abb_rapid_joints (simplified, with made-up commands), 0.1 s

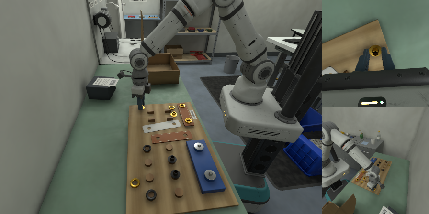R joints -21 36 99 0 46 20, 579 195 27, 0 0 -100, 0 -100 0, 26. Torso joints 410. Camera 396 825 501, 11 -80 -60, -99 -16 3
MoveAbsJ [-20.6,35.8,98.6,0.1,45.8,20.5], v10, fine, tool0;
g_MoveTo 26.2;
Set_torso [410.2];

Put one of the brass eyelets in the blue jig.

MoveAbsJ [-20.6,35.9,98.7,0.1,45.7,20.5], v30, fine, tool0;
g_MoveTo 9.2;
